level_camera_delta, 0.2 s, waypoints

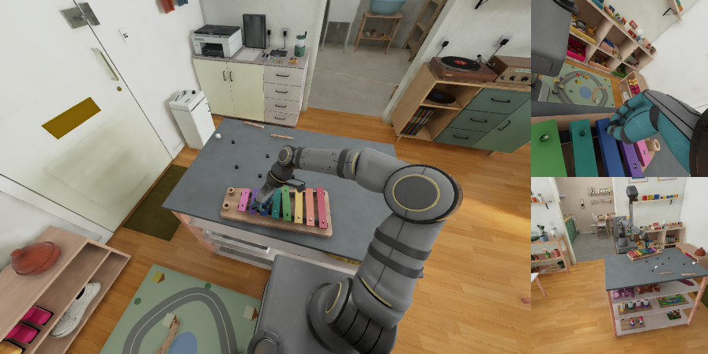R -11 577 306, 0 100 0, -85 0 -52, 8, tips 13 30 104, 18 50 105, 3 51 105. Base. Head 15 52. Camera 664, -1 79 61, 100 1 0

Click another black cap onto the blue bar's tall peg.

R502508499500500500492t501508498i499494498m500495498 B500500500 E499500
